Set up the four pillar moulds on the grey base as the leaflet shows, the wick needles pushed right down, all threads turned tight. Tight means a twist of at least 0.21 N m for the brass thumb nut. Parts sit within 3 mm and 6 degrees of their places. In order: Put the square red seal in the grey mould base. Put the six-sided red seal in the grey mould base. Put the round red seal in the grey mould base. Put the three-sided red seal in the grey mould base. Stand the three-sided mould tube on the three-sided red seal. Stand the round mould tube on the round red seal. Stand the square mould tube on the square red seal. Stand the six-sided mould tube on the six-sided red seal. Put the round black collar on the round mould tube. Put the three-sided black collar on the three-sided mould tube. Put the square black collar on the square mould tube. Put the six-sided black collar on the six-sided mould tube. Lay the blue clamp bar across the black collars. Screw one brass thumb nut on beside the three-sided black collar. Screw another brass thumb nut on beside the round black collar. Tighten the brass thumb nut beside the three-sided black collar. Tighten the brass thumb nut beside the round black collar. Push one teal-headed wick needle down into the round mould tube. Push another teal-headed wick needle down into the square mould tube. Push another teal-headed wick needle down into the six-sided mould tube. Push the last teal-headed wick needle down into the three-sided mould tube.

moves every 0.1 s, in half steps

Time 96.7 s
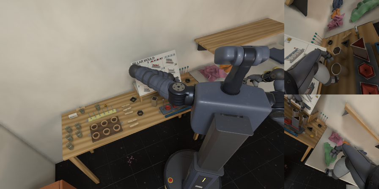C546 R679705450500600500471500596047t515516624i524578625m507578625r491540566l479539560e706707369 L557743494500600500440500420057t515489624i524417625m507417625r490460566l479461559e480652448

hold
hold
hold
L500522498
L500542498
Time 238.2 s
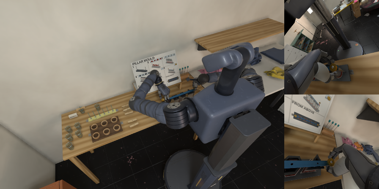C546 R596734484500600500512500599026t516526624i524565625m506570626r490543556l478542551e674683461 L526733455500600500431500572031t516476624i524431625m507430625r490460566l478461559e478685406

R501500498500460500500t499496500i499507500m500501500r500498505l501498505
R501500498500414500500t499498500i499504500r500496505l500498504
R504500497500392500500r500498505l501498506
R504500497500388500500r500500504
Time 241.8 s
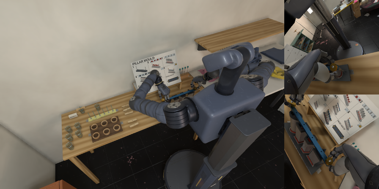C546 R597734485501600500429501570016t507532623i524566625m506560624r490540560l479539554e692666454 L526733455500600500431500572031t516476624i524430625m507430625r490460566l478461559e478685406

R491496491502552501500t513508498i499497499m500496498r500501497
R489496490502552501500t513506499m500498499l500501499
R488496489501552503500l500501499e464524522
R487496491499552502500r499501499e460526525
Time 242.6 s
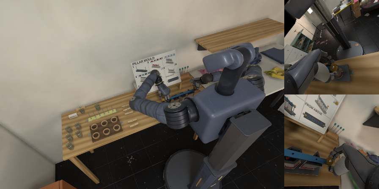C546 R598734484501600500497501600018t510531623i523567625m506561624r490542556l478541551e679678461 L527733455500600500431500572031t516476624i524430625m507430625r490460566l478461559e478685406

R488496498502532501500t512511497m500494498r500501499
Ri500496499
R488496501501504503500
Rt513512497
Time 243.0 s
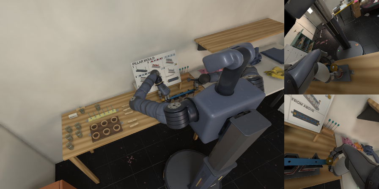C546 R598734484501600499510501599017t509531623i524566625m506560624r490543556l478541551e675681462 L527733455500600500431500572031t516476624i524430625m507430625r490460566l478461559e478685406

R487496500t510509498i499497499m500496498
Rt503503500i500499500m500499500
Rt500499500i500501500m500501500
Rt501498500i500502500m500502500
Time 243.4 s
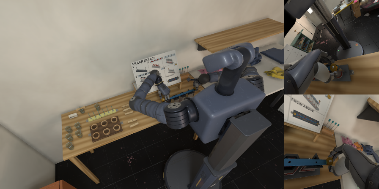C546 R598734484501600499511501599019t507531623i524567625m506561625r490543556l478541551e675681462 L526733455500600500431500572031t516476624i524430625m507430625r490460566l478461559e478685406

Rt502496500i500504500m500503500
Rt502496500i500505500m500504500
R493498501502492501500t504495500i500503500m501507500r500498504l500499504
R497500501502452501500t505496501i500500501m501507500r500499503l500499503
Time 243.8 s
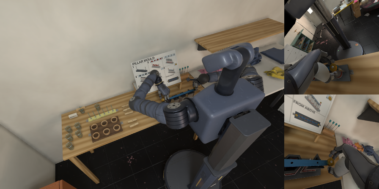C546 R596734484501600500508500600029t509526623i524572625m506567625r490542556l478541551e675681462 L526733455500600500431500572031t516476624i524430625m507430625r490460566l478461559e478685406

R500500500499410502500i500499500r500498507l501498506e576442472
R504498497499392502500t503499501i500499500m500501500r500499504l500500503
R505496498501396503500m500499500l500500503
R504496502503430504500r500500502l500500502
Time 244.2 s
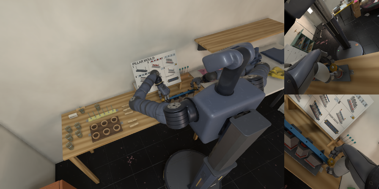C546 R597734483501600499441501581033t514523624i524570625m506571625r490540562l478540557e689669456 L526733455500600500431500572031t516476624i524430625m507430625r490460566l478461559e478685406

R498496504501470503500t501500500r500500502
Rr500500502
Rr500500502l501500501
Rr500500502
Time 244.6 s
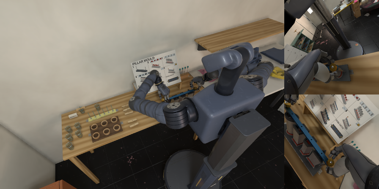C546 R596734484500600500431500572033t515523624i524570625m506571625r490540565l478540558e691667454 L526733455500600500431500572031t516476624i524430625m507430625r490460566l478461559e478685406

hold
Rt500503500i500498500m500498500l500499501
Rt500505500i500496500m500495500
R499500497500502500500t500505500i500496500
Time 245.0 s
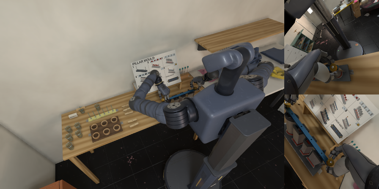C546 R596734484500600500431500572029t515525624i524569625m506569625r490540566l479539559e692667454 L526733455500600500431500572031t516476624i524430625m507430625r490460566l478461559e478685406

Rt500502500i500496500m500495500
R500500500500500500500t500499500i500496500m500495500
R500500500t501504499i500499500m500499499
Rt502515496i499495498m500495497r500500498l501501498
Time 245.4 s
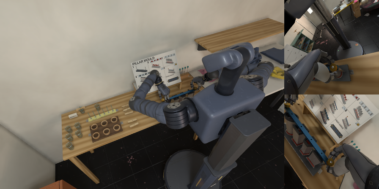C546 R596734484500600500431500573025t515526625i524565625m506565626r490540566l478539560e691667454 L526733455500600500431500572031t516476624i524430625m507430625r490460566l478461559e478685406

R501500498500514500500t503525492i499491497m499491496r500500497
R500500500500534500500t502526492i499490497m499489496l501500497
R497498501500544500500t502521494i499491498m500490497r500500497l501500497
R499498502501548498500t504521493i498491497m500489496r500500497
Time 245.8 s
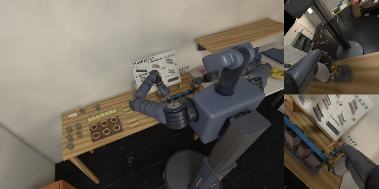C546 R596734483500600499447500585020t512530624i524564625m506566625r490540563l479539557e689670455 L526733455500600500431500572031t516476624i524430625m507430625r490460566l478461559e478685406

R499500502503548499500t506523492i498491497m500488495r500500497l500500498e469520520
R501500503502548501500t508524492i498491497m499487495r500500497l500500498
R501498503500548500500t511524492l500500498
R503498504498548499500t513522493i498493498r500501497l500501498
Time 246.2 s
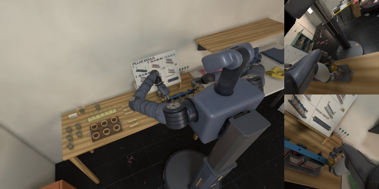C546 R596734483499600500480500598020t508530623i524562624m507566625r490540559l479539554e682675459 L526733455500600500431500572031t516476624i524430625m507430625r490460566l478461559e478685406

R503500504501548498500
R501500503501546498500t514520494i498494498m499488495l500501498
R502498501501532498500t515519494i498495498r499501498
Rt516519495m499489496l500501499
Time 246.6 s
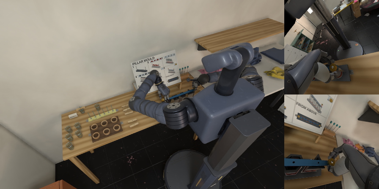C546 R595734484500600501509499600020t514530624i524561624m507567625r490541557l479541552e674681462 L526733455500600500431500572031t516476624i524430625m507430625r490460566l478461559e478685406

R506500501t508518494m499488495r500501499
R509500500498502499500t501516495i499496499m499487495r500502499
Rt498516494m499486494
Rt497516494i499495498
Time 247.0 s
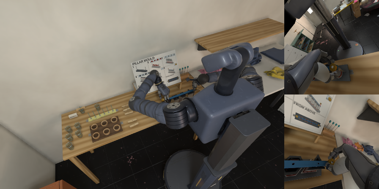C546 R595734484500600500511500599016t521533623i523561624m506566625r490543556l478541551e674681462 L526733455500600500431500572031t516476624i524430625m507430625r490460566l478461559e478685406

Rt497514495i499496498m500488495
Rt499506498i500498499m500495498
R507500499500502500500t501500500i500501500m500501500
Rt501498500i500502500m500502500
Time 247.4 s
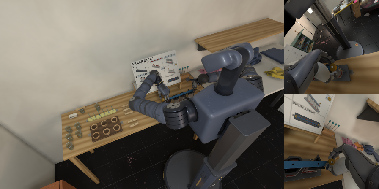C546 R595734484500600500512500599019t521531624i524562624m506568625r490543556l478541551e674681462 L526733455500600500431500572031t516476624i524430625m507430625r490460566l478461559e478685406

Rt500497500i500504500m500503500
R504500500499498497500t499497500i500504500m500504500
R503500499498494499500t499497500m500503500
R501500498500460500500t499498500m500501500
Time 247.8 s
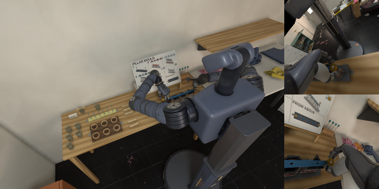C546 R596734484500600500507500600027t522527624i524566624m506571625r490543556l478541551e674681462 L526733455500600500431500572031t516476624i524430625m507430625r490460566l478461559e478685406

R503502499500414500500t499499500e575444473
R504500497500392500500t499499500i500501500r500499501
R504498497499390502500t498499500r500499502l500499502
R500498500501420503500t498499500i500501501
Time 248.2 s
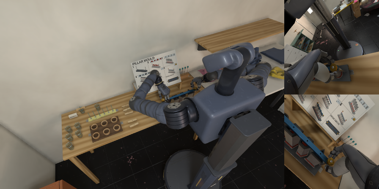C546 R597734484501600500438501578028t520526624i524567624m506571625r490542557l478541552e689669456 L526733455500600500431500572031t516476624i524430625m507430625r490460566l478461559e478685406

R499498502501462503500i500501501r500499502
R497498501t499499500l501500502
Rt498498500i500501500r500498503l500500502
Rr500500502
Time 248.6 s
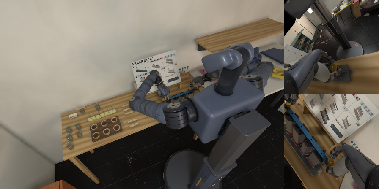C546 R596734484500600500431500572031t519524624i524568625m506571625r490540560l478540554e691667454 L526733455500600500431500572031t516476624i524430625m507430625r490460566l478461559e478685406

Rr500500502l500500502
Rt497499500r500500506l501499504
Rt497503500i500497500m500495500l501499505
R501500498500502500500
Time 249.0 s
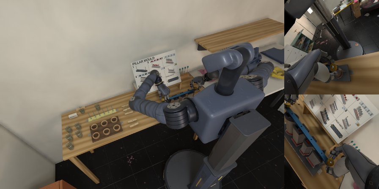C546 R596734484500600500431500572029t516525624i524567625m506569625r490540565l479539559e692667454 L526733455500600500431500572031t516476624i524430625m507430625r490460566l478461559e478685406

Ri500497500m500495500
R500500500500500500500t500503500i500496500m500495500
Rt500498500
R500500500t500505499i499498500m500497499l500500499
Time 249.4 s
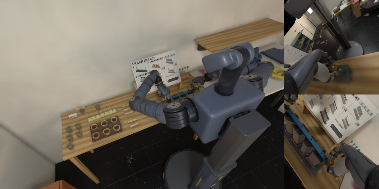C546 R596734484500600500431500573025t515525624i524564625m506565626r490540566l479539560e692667454 L526733455500600500431500572031t516476624i524430625m507430625r490460566l478461559e478685406

R500500500500512500500t501518495i498494498m500493496r500500497l500500497
R501500498500530500500t503529490i498489496m499488494l501500497
R500500500500542500500t503529489i498488495m499487494r500500497
R500500500500546500500t505529490i498486496m499485494r500500497l501501498
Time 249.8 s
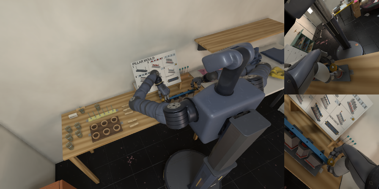C546 R596734483500600500450500586021t513529623i524563624m506565625r490540563l479539557e689670455 L526733455500600500431500572031t516476624i524430625m507430625r490460566l478461559e478685406

R501498503500548500500i498487496r500500497l501500498
R503500504501548498500i498488496m500484493r500500497l500500498e469520520
R502500501501546498500t508526491i498490497m500485494r500500497l500500498
R502500501500546500500t509523492i498491497m500487495l500500498
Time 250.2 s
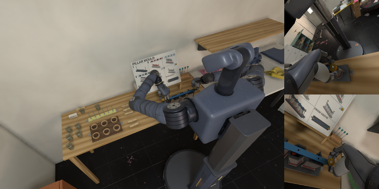C546 R596734484500600500482500598019t510529623i524562625m507565625r490540560l479540554e683675459 L526733455500600500431500572031t516476624i524430625m507430625r490460566l478461559e478685406

R502500501500548500500t510521493i498492497r500501497l500501498
R502500501501548498500t511519494i498493497m499488495l500501498
R502500501499536497500t513518495i497494498
Rt514517495m499488495r499501499l500501499
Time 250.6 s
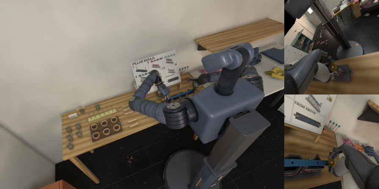C546 R596734484500600500510500599021t509529623i524562624m507566625r490541557l479541552e675681462 L526733455500600500431500572031t516476624i524430625m507430625r490460566l478461559e478685406

Rt515518495l500501499
R507500499500502500500t509517495i499496499
Rt506519494i499495498r500501499
Rt505519494i499494498
Rt502509498i499497499m499494498
Rt500499500i499500500m499500500r500499501
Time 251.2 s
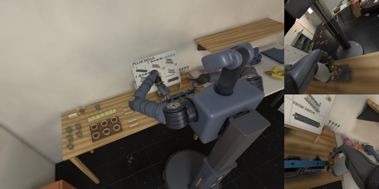C546 R596734484499600500511500599020t516529624i524562624m507566625r490542556l478542551e675681462 L526733455500600500431500572031t516476624i524430625m507430625r490460566l478461559e478685406

Rt500498500i500502500m500502500
Rt501497500i500503500m500503500
Rt501497500i500503500m501504500
Rt500497500i500503500
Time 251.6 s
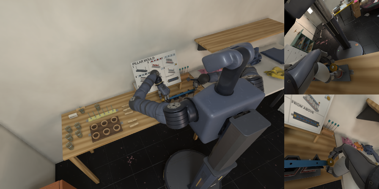C546 R597734484500600500511500599028t516525624i524566625m506569626r490541557l478542551e675681462 L526733455500600500431500572031t516476624i524430625m507430625r490460566l478461559e478685406

R498500499500470500500m500502500
R500500500500422500500i500502500r500500501l500500501e566448478
R503500499500394500500i500502500r500500502l500498504
R504500497500390500500t499500500i500502500r500499506l500499503
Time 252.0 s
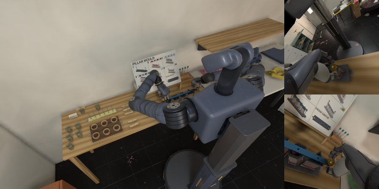C546 R597734484501600500465500594032t516523624i524568625m506571626r490541558l478541552e685673458 L526733455500600500431500572031t516476624i524430625m507430625r490460566l478461559e478685406

R500498500499412502500i500502501r500499505l501498505
R498496504501454503500r500500503l501499504
Rr500500502l501499504
Rr500500502l500500502
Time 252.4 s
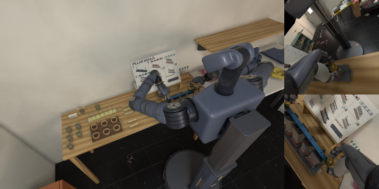C546 R597734484501600500431500572033t515523624i524570626m506571626r490540563l479539558e692667454 L526733455500600500431500572031t516476624i524430625m507430625r490460566l478461559e478685406

Rr500500502l500500502
R501498498r500500502
hold
Rt500504501i500494500m500494500
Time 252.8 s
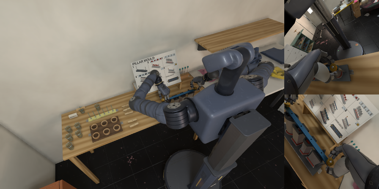C546 R597734484500600500431500573033t515523624i524570626m506571626r490540565l479539560e692667454 L526733455500600500431500572031t516476624i524430625m507430625r490460566l478461559e478685406

hold
Rt500504500i500494499m500494499
Ri500496500m500495500
Rt500510497i499495498m500496498r500500499l500500499
Rt501520494i498490497m499492496r500500497l501500497
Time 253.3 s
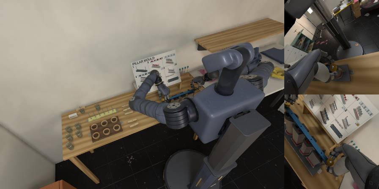C546 R597734484500600500431500573023t515526624i524564626m506564626r490540566l479539560e692667454 L526733455500600500431500572031t516476624i524430625m507430625r490460566l478461559e478685406

R501500498500508500500t502527490i497487495m499489494
R500500500500526500500t502523493i498488497m499490496r500500497
R500500500500540500500t503518495i498490497m500492497r500500497l501500497
R502500501500546500500t505521493i498489496m500490496
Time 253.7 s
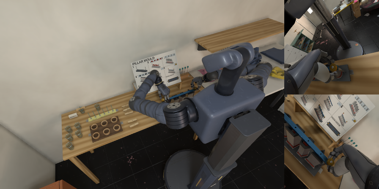C546 R596734484500600500444500583021t512528624i524563625m506565625r490540562l479539556e690670455 L526733455500600500431500572031t516476624i524430625m507430625r490460566l478461559e478685406

R502500501500548500500t507522493i498489496m500489496r500500497e473520518
R500500500500548500500t508523492r500501497l500500498
R500500500500548500500t509522493l500500498
R502500501501548498500t509521494i498490497r500501498l500500498
